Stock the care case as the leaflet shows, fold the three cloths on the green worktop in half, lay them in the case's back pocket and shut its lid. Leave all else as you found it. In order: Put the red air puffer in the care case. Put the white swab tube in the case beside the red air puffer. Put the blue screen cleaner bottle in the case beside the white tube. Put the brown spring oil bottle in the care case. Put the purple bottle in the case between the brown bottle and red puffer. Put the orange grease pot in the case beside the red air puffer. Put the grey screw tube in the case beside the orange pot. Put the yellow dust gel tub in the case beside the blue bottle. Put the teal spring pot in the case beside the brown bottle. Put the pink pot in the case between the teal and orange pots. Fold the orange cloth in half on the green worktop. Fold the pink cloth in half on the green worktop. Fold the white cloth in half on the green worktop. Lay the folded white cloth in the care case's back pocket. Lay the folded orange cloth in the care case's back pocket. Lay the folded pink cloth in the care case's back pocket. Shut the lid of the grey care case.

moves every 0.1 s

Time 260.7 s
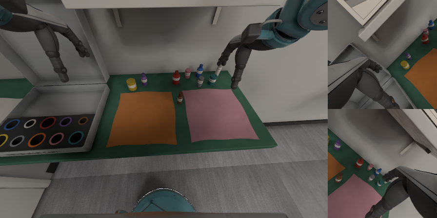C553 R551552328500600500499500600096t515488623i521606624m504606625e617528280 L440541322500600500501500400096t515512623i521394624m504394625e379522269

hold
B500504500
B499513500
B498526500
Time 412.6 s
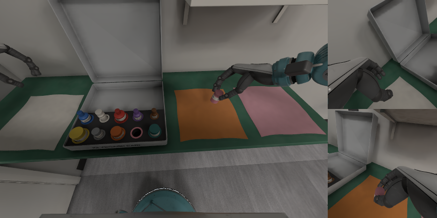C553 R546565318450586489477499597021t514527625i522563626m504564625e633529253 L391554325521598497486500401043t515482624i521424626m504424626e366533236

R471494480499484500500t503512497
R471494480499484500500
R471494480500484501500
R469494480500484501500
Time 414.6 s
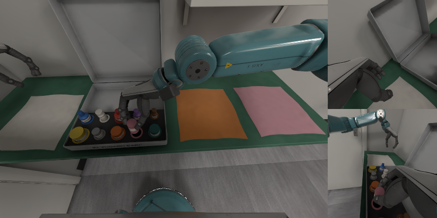C553 R478568291474586455413500550021t515527624i522563626m504564625e584521300 L391555325521598497486500401043t515482624i521424626m504424626e366533236

R500508500
R501505500t501512497i499491497
hold
hold
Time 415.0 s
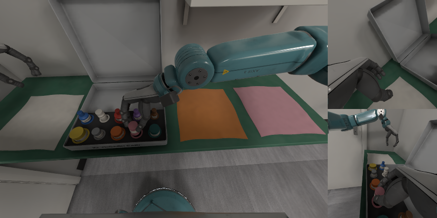C553 R478571291474586455413500550021t515527624i521563625m504564625e584523300 L391555325521598497486500401043t515482624i521424626m504424626e366533236

hold
R500500500501500499500
R499501500502500497500
R499503500502500496500
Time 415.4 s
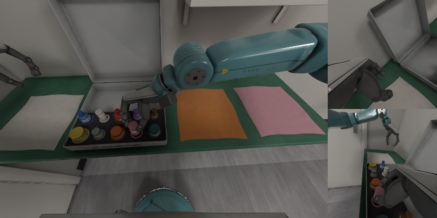C553 R478571291476587457413501550021t515527624i521563625m504564625e584522300 L391555325521598497486500401043t515482624i521424626m504424626e366533236

R500504500
R500503500
R500503500
R500503500
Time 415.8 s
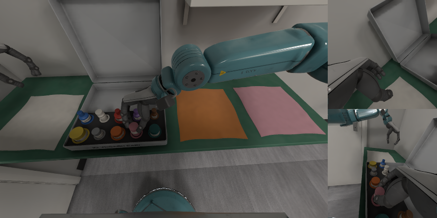C553 R478573291477588457413502550021t515527624i521563625m504564625e583521301 L391555325521598497486500401043t515482624i521424626m504424626e366533236

R500503500
R500503500
R500504500
R500505500
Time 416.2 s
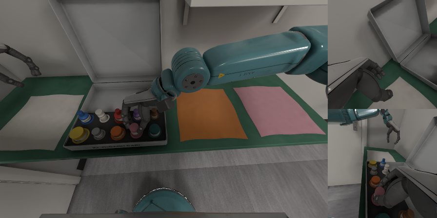C553 R478574291477588457413502550021t515527624i521563625m504564625e583522301 L391555325521598497486500401043t515482624i521424626m504424626e366533236

R500505500
R500505500
R500506500
R500505500
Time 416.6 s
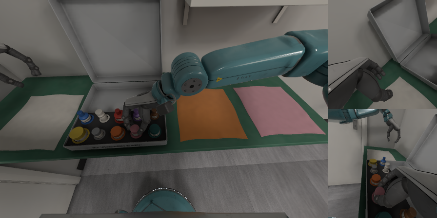C553 R478577291477588457413502550021t515527624i521563625m504564625e582523301 L391555325521598497486500401043t515482624i521424626m504424626e366533236

R500504500
hold
R500502500
hold
